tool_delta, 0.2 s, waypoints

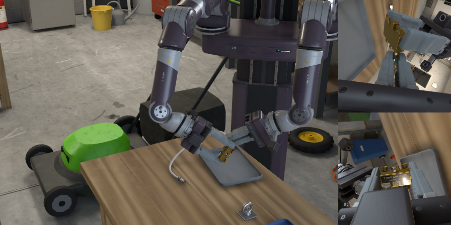R 149 713 1201, 83 53 -18, -54 84 -3, 54. L 171 698 1249, -85 48 20, -50 -87 -4, 10. Camera 818, -1 43 90, 100 2 0

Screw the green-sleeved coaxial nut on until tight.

R500500500500500499490 L501502501527499492490
